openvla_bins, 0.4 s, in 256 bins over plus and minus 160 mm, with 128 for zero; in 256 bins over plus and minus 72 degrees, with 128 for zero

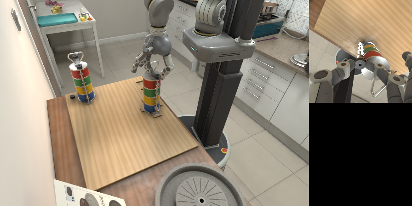R 12 -128 843, -1 77 64, -85 -35 40, 21, tips 0 -24 176, 30 102 172, 0 20 178, -30 108 171. Base. Camera 701, 1 -77 -64

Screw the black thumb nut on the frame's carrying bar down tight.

128 128 128 129 85 92 47 128 122 129 128 129 128 128 135 129 128 128 128 128 128 128
